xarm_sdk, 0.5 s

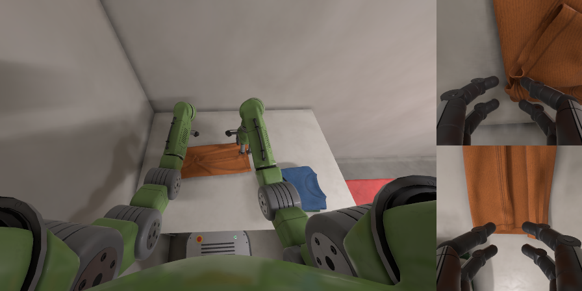R 502 -145 110, 0 0 -100, 100 8 0, 35, tips 19 -25 146, 18 25 146, -18 26 147, -18 -26 147. L 567 194 43, -6 33 -94, -100 2 7, 29, tips 18 22 147, 18 -22 147, -18 -22 147, -18 22 146. Base. Head -3 58. Camera 103 -4 775, 53 -3 -85, -5 -100 0
right.set_servo_cartesian([502.1, -144.7, 109.8, 180.0, 0.0, 94.4])
right.set_gripper_position(235)
right.move_thumb(18.5, -25.5, 146.4)
right.move_index(18.4, 25.4, 146.4)
right.move_middle(-18.4, 25.6, 146.7)
right.move_ring(-18.4, -25.7, 146.7)
left.set_servo_cartesian([567.4, 194.3, 43.1, 175.6, 19.1, -92.4])
left.set_gripper_position(193)
left.move_thumb(18.2, 22.3, 146.8)
left.move_index(18.4, -22.3, 146.7)
left.move_middle(-18.4, -22.1, 146.6)
left.move_ring(-18.4, 22.2, 146.4)
base.move(0.0, 0.0, 0.0)
head.move(-2.9, 57.9)

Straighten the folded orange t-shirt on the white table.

right.set_servo_cartesian([501.8, -144.7, 110.0, 180.0, 0.0, 94.4])
right.set_gripper_position(237)
right.move_thumb(18.5, -25.8, 146.4)
right.move_index(18.4, 24.7, 146.3)
right.move_middle(-18.4, 25.0, 146.6)
right.move_ring(-18.4, -25.0, 146.6)
left.set_servo_cartesian([561.3, 166.7, 98.7, 179.5, 9.2, -91.1])
left.set_gripper_position(203)
left.move_thumb(18.2, 22.8, 146.8)
left.move_index(18.4, -23.2, 146.6)
left.move_middle(-18.4, -22.9, 146.6)
left.move_ring(-18.4, 22.9, 146.4)
base.move(-0.1, 0.0, 0.0)
